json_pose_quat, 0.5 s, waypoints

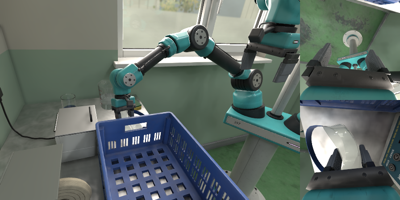R 681 -562 81, 12 28 -95, 95 -30 3, 49. L 577 -134 403, 0 0 -100, -51 -86 0, 94. Camera 1133 -116 525, -72 -51 -47, -61 79 8
{"right": {"position": [0.681, -0.562, 0.081], "rotation": [0.076, -0.796, -0.587, -0.131], "gripper": 0.049}, "left": {"position": [0.577, -0.134, 0.403], "rotation": [0.000, -0.964, 0.264, 0.000], "gripper": 0.094}}

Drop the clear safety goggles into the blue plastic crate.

{"right": {"position": [0.688, -0.555, 0.201], "rotation": [0.083, -0.808, -0.569, -0.133], "gripper": 0.040}}
